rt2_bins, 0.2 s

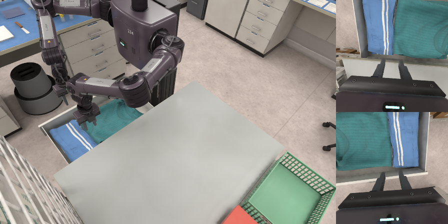R 451 -140 891, 6 6 -100, 100 -6 6, 38. L 465 68 892, 7 0 -100, -100 6 -7, 38. Base. Camera 667 729 1816, -47 -39 -79, -70 71 7

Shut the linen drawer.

0 110 108 125 146 130 129 166 122 146 130 128 130 129 168 128 128 128
